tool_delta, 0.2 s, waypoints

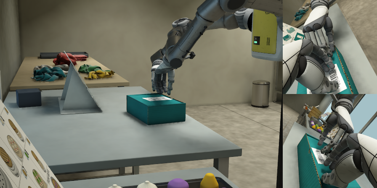R 88 300 1762, -5 88 -46, -10 -47 -88, 16, tips 15 31 135, 25 64 135, 6 64 135, -12 64 131. L 112 289 1678, 4 100 4, 46 2 -89, 30, tips 15 -28 135, 25 -74 136, 7 -75 137, -12 -74 131. Base. Camera 1182, 0 18 98, 100 0 0

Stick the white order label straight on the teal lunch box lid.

R499505478500500500519t497484502i500502500m500503500r500502500 L494520479499500499503t499502500i500498500m499499499r500498500 B500500500
